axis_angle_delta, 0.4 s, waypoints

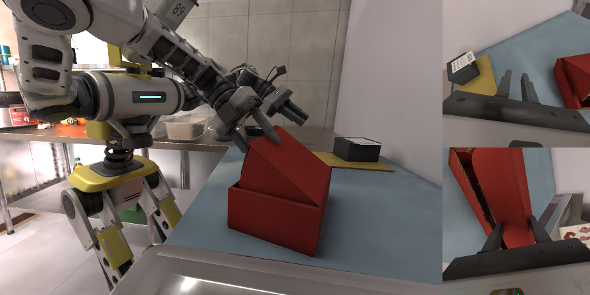R 468 -8 142, 70 3 -72, 71 3 70, 53. L 479 258 180, 83 13 -54, -12 -91 -40, 21. Base. Camera 637 -424 249, -53 81 -24, 83 55 1

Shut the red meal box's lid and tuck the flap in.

right position: 0.4 -0.3 -1.7; rotation: -0.06 0.99 0.11 9.0; gripper: 5.3
left position: 1.4 7.0 0.2; rotation: 0.90 -0.08 -0.44 22.7; gripper: 2.6
base: 0.0 0.0 0.0
